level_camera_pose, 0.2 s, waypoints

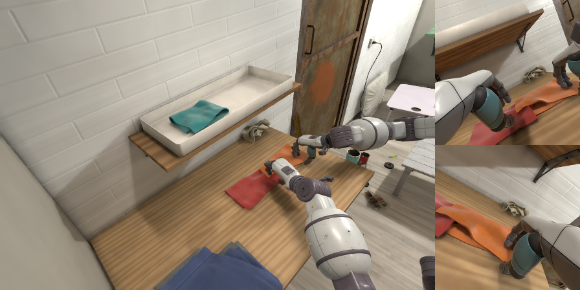R 324 817 895, -13 98 13, -54 -18 83, 39, tips 21 28 153, 30 88 155, 6 88 155. L 171 754 728, -15 85 51, 49 51 -70, 30, tips 22 -33 153, 30 -83 154, 6 -83 155. Base. Camera 844, -7 61 79, 99 11 0
R581704474487598513446482583039t500500500i500500500m500500500 L543688432485585551549551430030t500500500i500500500m500500500 B500500500

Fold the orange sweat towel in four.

R581704474487598513446482582035t501503500i500497500m500497500 Li500499500
